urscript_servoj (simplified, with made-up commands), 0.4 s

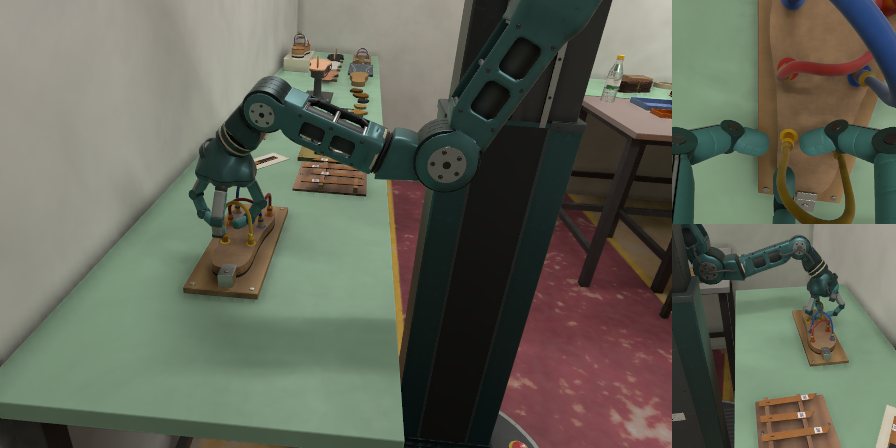R joints 93 17 92 -12 -66 -156, 38 -475 52, 5 -9 -99, 43 90 -6, 29, tips 0 -22 136, 20 11 136, -20 11 136. Torso joints 711. Base. Camera 757 -250 458, -89 -4 -46, -8 100 6
servoj([1.6300, 0.2909, 1.5990, -0.2176, -1.1592, -2.7208])
rq_move(206)
set_thumb([0.000, -0.022, 0.136])
set_index([0.020, 0.011, 0.136])
set_middle([-0.020, 0.011, 0.136])
set_torso([0.711])
set_base([0.000, 0.000, 0.0000])

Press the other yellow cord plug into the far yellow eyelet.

servoj([1.6371, 0.2345, 1.8815, -0.1902, -1.2975, -2.8026])
set_middle([-0.019, 0.012, 0.136])
set_base([0.000, 0.000, 0.0001])
